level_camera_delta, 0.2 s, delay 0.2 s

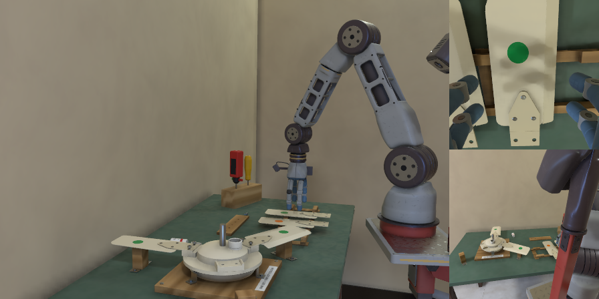R 263 397 1582, 0 100 0, 31 0 95, 99, tips 18 -57 147, 18 57 147, -18 58 147, -18 -57 147. Base. Camera 1264, 0 13 99, 100 0 0

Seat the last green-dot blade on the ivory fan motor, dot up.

R512533499500500500499t500500500i500500500m500500500r500500500 B500500500
